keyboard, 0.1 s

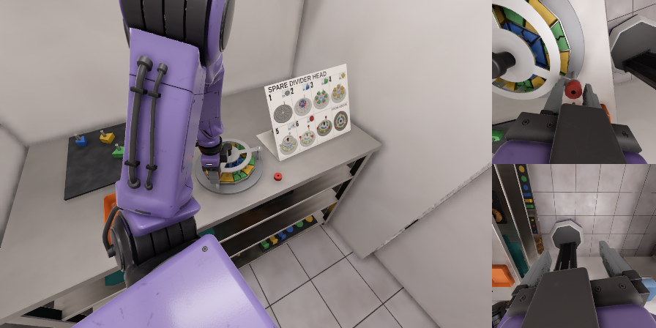R 371 243 -5, 0 100 0, 62 0 -79, 94. L -101 532 430, 0 100 0, -2 0 -100, 39. Base. Head 52 48. Camera 628, 0 74 67, 100 0 0

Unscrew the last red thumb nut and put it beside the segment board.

L> e12
